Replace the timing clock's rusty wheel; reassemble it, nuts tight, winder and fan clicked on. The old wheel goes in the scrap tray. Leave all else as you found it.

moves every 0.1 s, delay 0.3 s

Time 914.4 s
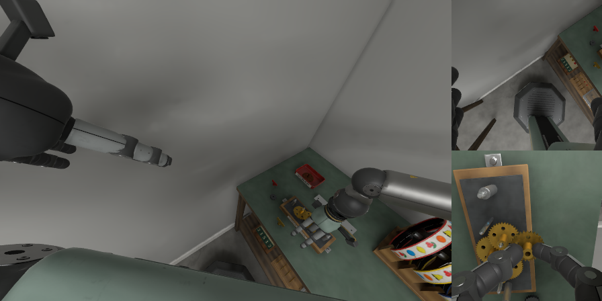C548 R590659295499600500414499449007t500487644i523588640m500513646r477589640e642557252 L460540284507591542599499485126t500576645i523426647m500426647r477426647e381494231

R511499503r500497502
R506502501r500495503
hold
R499500499t500504499r500498501
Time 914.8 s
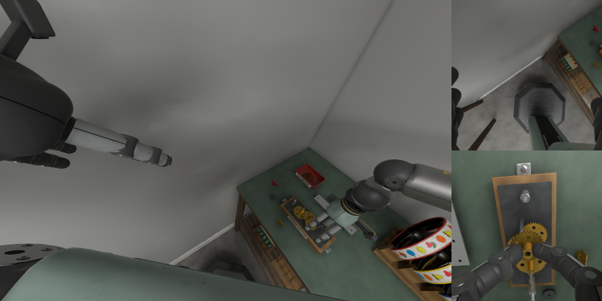C548 R598655297499600500414499449007t500487644i523588641m500513646r477588640e644556247 L460540284507591542599499485126t500576645i523426647m500426647r477426647e381494231

hold
Rr500499500
hold
hold
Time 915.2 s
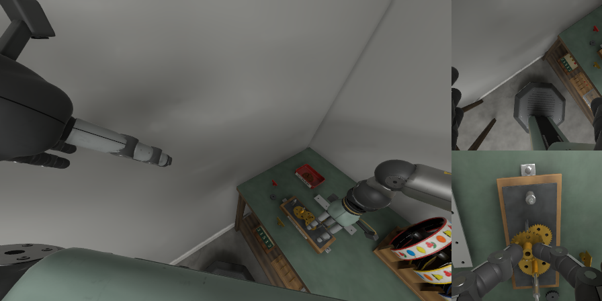C548 R599656297499600500414499449008t500487645i523588641m500512646r477584643e644556246 L460540284507591542599500485126t500576645i523426647m500426647r477426647e381494231

R500501499
R500503499
R500504499
R500503500
R500503500
